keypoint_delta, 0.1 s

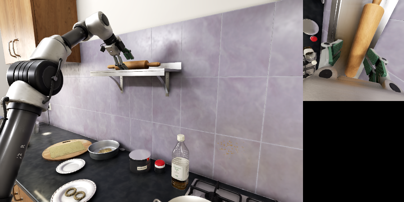R -142 -76 918, 40 66 63, 35 -75 57, 74. Camera 1426, 0 16 99, 100 1 0

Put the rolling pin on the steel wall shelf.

R482476472488527479513473521
